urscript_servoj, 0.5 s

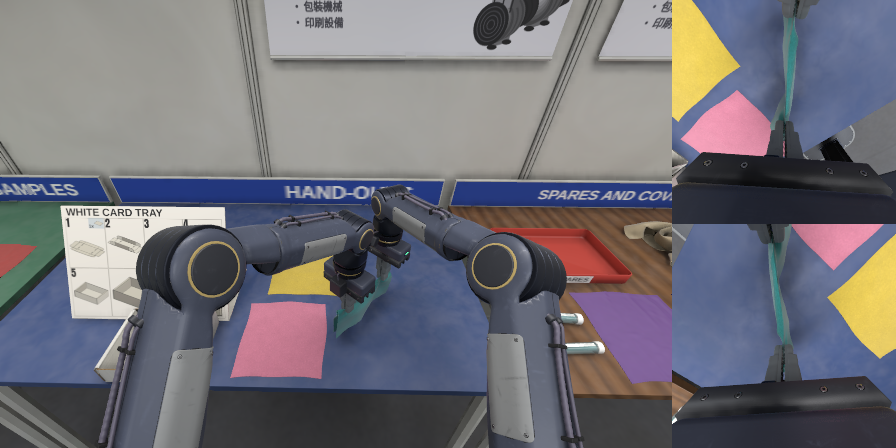R joints -6 59 13 53 -31 77 -115, 630 -121 913, 0 0 -100, 68 73 0, 2. L joints -24 55 7 71 -26 68 -2, 530 -27 912, 0 1 -100, -69 -73 0, 2. Torso joints 483. Base. Camera 61 0 1511, 79 0 -61, 0 -100 0
servoj([-0.1014, 1.0224, 0.2191, 0.9167, -0.5471, 1.3386, -2.0032]) # right
rq_move(250) # right
servoj([-0.4210, 0.9542, 0.1291, 1.2309, -0.4491, 1.1817, -0.0304]) # left
rq_move(250) # left
set_torso([0.483])
set_base([0.000, 0.000, 0.0000])

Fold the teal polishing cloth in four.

servoj([-0.0862, 1.0108, 0.2317, 0.9572, -0.5553, 1.2924, -2.0465]) # right
rq_move(255) # right
servoj([-0.4492, 0.9541, 0.1051, 1.2584, -0.4505, 1.1564, 0.0522]) # left
rq_move(255) # left
